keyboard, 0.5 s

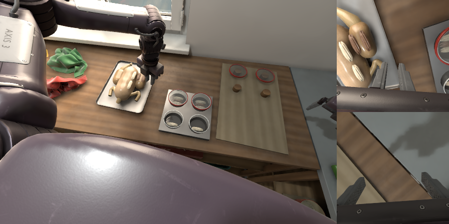R 647 539 260, 20 96 19, 67 0 -75, 110. L -90 543 457, -13 99 2, 80 11 -59, 21. Base. Camera 662, 0 88 47, 100 0 0

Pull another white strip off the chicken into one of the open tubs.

L> a79 f6 w67 i5 q21 j3
